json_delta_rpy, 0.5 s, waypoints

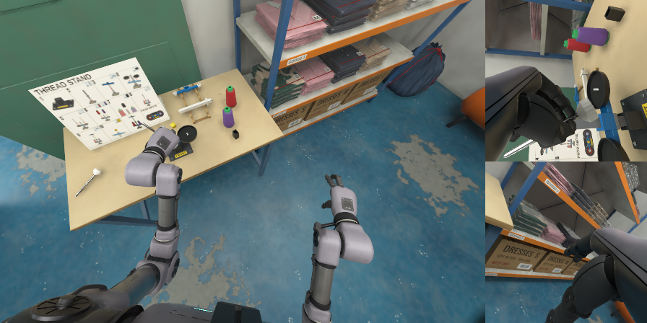R 407 -290 119, 42 -6 -90, 90 -4 42, 96, tips 15 -12 123, 26 105 124, 5 106 125, -11 40 66, -27 38 59. L 489 352 193, 42 59 -69, -87 47 -13, 3, tips 16 -41 122, 22 -60 125, 5 -59 125, -12 -43 56, -28 -40 51. Base. Head 9 67. Camera 218 9 739, 39 6 -92, 16 -99 0

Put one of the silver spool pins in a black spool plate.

{"right": {"position": {"x": 0.2, "y": 0.0, "z": 0.1}, "rotation": {"roll": -0.1, "pitch": 0.0, "yaw": -0.1}, "thumb": {"thumb_x": 0.1, "thumb_y": -0.3, "thumb_z": 0.8}, "index": {"index_x": -0.4, "index_y": 0.2, "index_z": 0.3}, "middle": {"middle_x": 0.0, "middle_y": 0.2, "middle_z": 0.0}, "ring": {"ring_x": -0.2, "ring_y": -0.1, "ring_z": -0.5}, "little": {"little_x": -0.1, "little_y": 0.0, "little_z": -0.1}}, "left": {"position": {"x": -16.3, "y": 52.9, "z": -2.3}, "rotation": {"roll": 17.9, "pitch": -4.4, "yaw": -0.3}, "grip": 0.00, "thumb": {"thumb_x": 1.0, "thumb_y": -10.0, "thumb_z": -3.6}, "index": {"index_x": -0.4, "index_y": 6.1, "index_z": -2.0}, "middle": {"middle_x": 0.0, "middle_y": 6.0, "middle_z": -2.5}, "ring": {"ring_x": 0.2, "ring_y": 0.8, "ring_z": 0.8}, "little": {"little_x": 0.3, "little_y": 0.5, "little_z": 0.4}}}
